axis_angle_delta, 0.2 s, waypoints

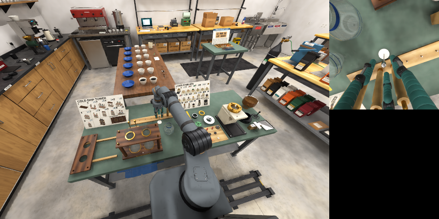R 710 44 119, 0 0 -100, -35 94 0, 46. Base. Camera 18 151 952, 66 -16 -73, -23 -97 0

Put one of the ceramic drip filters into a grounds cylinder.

position: 0.0 0.0 -0.7; rotation: 0.35 -0.94 0.00 0.2
base: 0.0 0.0 0.0
